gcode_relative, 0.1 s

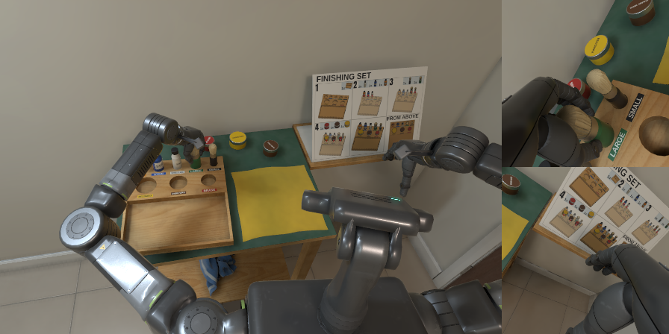R 422 -256 224, 0 0 -100, 100 0 0, 96, tips 15 -12 123, 21 106 124, 4 106 125, -13 107 122, -28 104 102. L 633 283 72, 0 -2 -100, -88 48 -1, 28, tips 16 -24 124, 24 -67 125, 7 -67 125, -10 -43 56, -22 -42 51. Base. Camera -89 177 842, 66 -7 -75, -6 -100 5

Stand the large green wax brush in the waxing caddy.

T2 G91 G1 X0.1 Y-0.5 Z-2.1 A0.0 B0.0 C0.0 S13.8
